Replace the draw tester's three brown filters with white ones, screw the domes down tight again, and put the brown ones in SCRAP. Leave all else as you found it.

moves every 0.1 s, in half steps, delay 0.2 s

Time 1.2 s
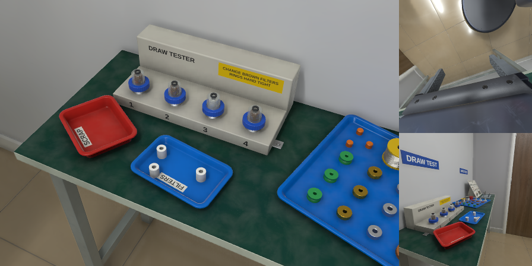C545 R444618289499600500416499554110e371518295

hold
B503498500
B511494500
B522488500
B532482500
B541477500
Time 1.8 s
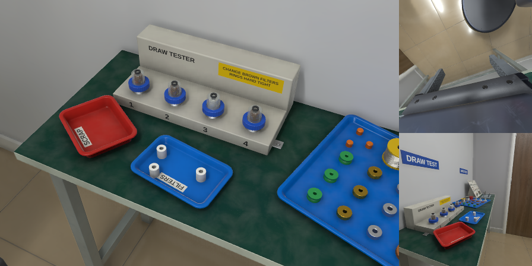C545 R446618291499600500416499554110e372518296

B548473500
B552471500
B555469500
B555469500
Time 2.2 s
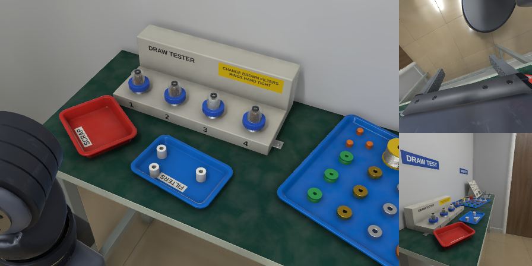C545 R465618301499600500416499554110e389518305

R500500500 B554470501
B550472501
B544476500
B537480500
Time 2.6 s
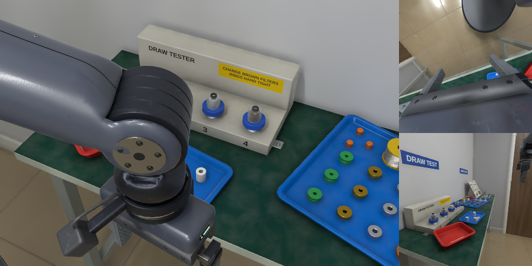C545 R490618314499600500416499554110e414518318

B527485500
B517490500
hold
hold
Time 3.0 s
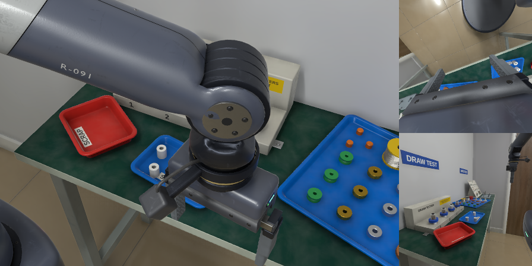C545 R505618322499600500416499554110e430518327

R497498503500506500460 B500500500
R504500521501534498460
R512500544501564498460
R514500569501574498500
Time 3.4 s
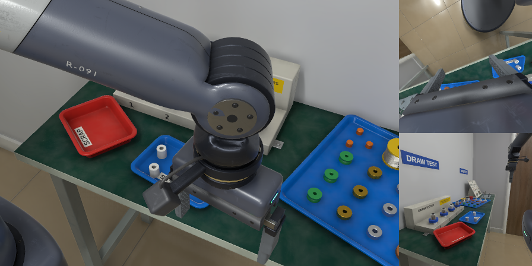C545 R505618323499600500418499558104e432518328

R518502590501570498500
R520502602502568501500
R521504604502568501500
R522504603502568501500
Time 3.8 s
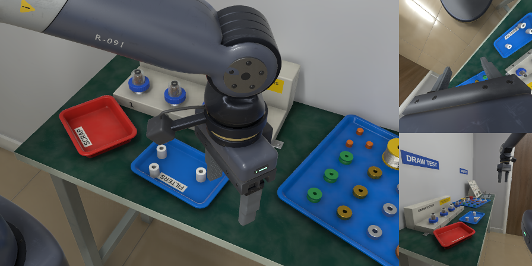C545 R508618336500600500453501588072e434519331

R520506602503570499500
R522508603503572499500
R522510603502574501500
R520512602502574501500
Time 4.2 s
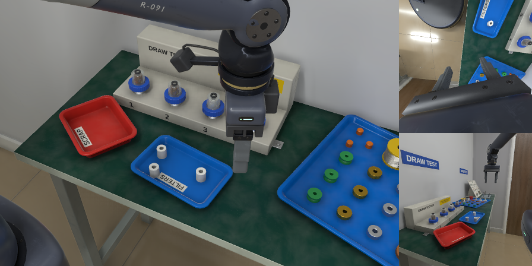C545 R513619359500600500502500600068e441521338

R520514602503574499500
R521518600503576499500
R522522598502578501500
R522526598502580501500
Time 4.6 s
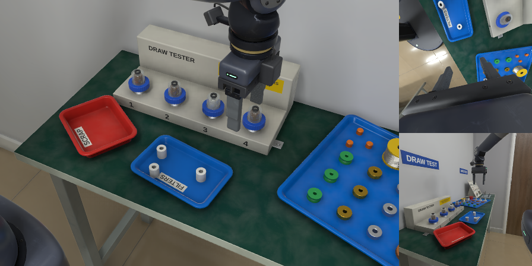C545 R518622382500600499555500584068e449526348

R520530597503582499500
R518540592501582498500
R516550587502582501500
R515562573502584501500
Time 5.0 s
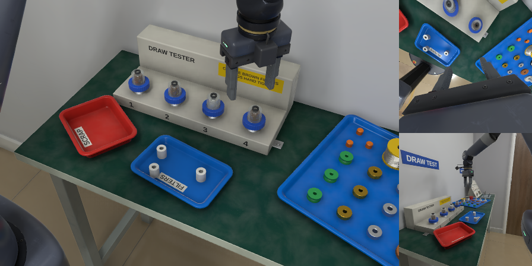C545 R522628403500600500592500538068e458535361

R513570557503588499500
R509566536501594498500
R505550515501588498500
R499526502502556501500
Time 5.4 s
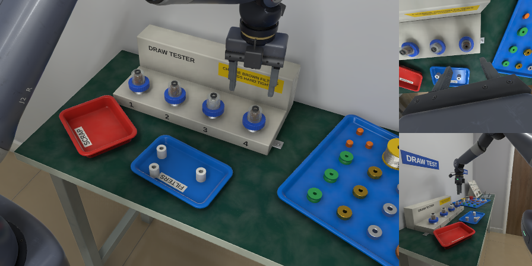C545 R526643421500600499594500467068e465547372

R498508499
hold
hold
hold
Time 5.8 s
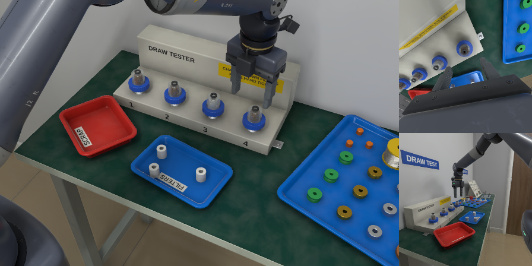C545 R526648422499600500578500437068e468551375

hold
R497496497
hold
R497496497
R499498497
hold
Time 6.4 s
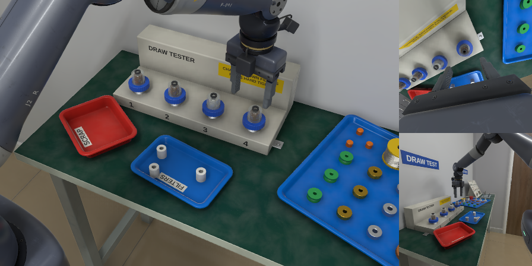C545 R526648422499600500578500438068e467551375

hold
R511514509
R520530519
R515552515
R507564505501500498500
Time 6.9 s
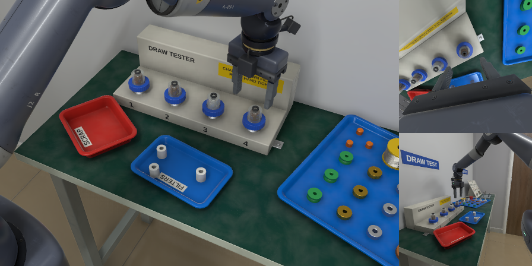C545 R528650423499600500578500438068e468552375

R500566500
R498556499
R498540499
R499526497
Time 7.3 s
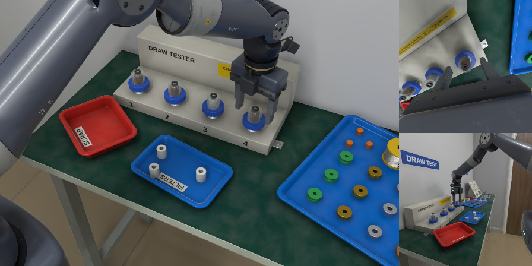C545 R529664425500600500578500438068e472561379

R499512497
hold
hold
hold
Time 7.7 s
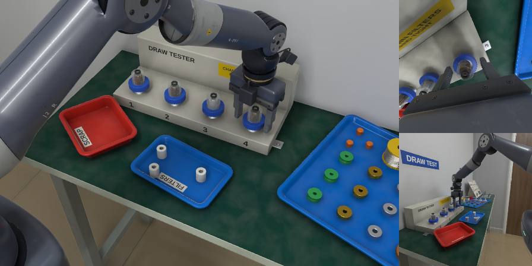C545 R529669425500600500578500438068e474564380

hold
R498498499500500500476
hold
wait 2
R498498499
